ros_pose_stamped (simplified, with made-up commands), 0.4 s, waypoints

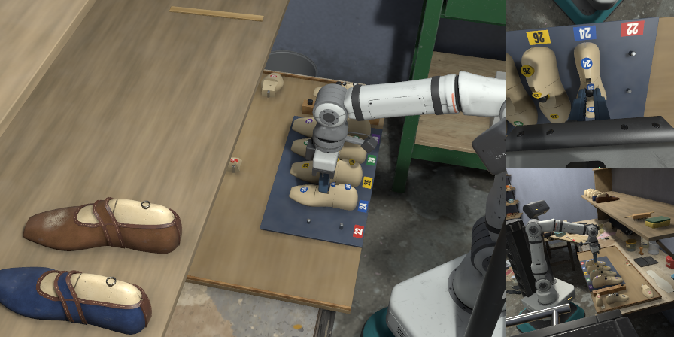R 323 300 69, 0 1 -100, -76 64 0, 11. Base. Camera -676 995 1293, 64 -33 -70, -46 -89 0
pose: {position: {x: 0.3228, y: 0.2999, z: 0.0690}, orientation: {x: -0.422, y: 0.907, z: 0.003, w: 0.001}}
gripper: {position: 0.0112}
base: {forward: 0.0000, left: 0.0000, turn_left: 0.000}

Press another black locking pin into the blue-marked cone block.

pose: {position: {x: 0.3228, y: 0.3000, z: 0.0707}, orientation: {x: -0.420, y: 0.908, z: -0.001, w: -0.003}}
gripper: {position: 0.0000}
base: {forward: -0.0001, left: 0.0000, turn_left: 0.000}
